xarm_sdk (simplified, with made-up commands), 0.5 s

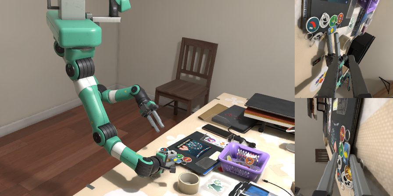R 374 -427 28, 80 51 -31, -26 -17 -95, 25. L 344 -317 139, 15 -90 -41, 57 -27 78, 20. Base. Camera -249 -1538 831, 36 85 -37, 93 -37 6
right.set_servo_cartesian([374.1, -427.4, 28.1, -108.0, -0.1, -57.5])
right.set_gripper_position(263)
left.set_servo_cartesian([344.2, -317.2, 138.8, 117.8, 28.2, 23.2])
left.set_gripper_position(215)
base.move(0.0, 0.0, 0.0)

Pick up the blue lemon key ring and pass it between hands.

right.set_servo_cartesian([374.1, -427.4, 28.0, -108.0, -0.1, -57.5])
right.set_gripper_position(0)
left.set_servo_cartesian([344.2, -317.3, 138.7, 117.8, 28.2, 23.2])
base.move(0.0, 0.1, 0.0)
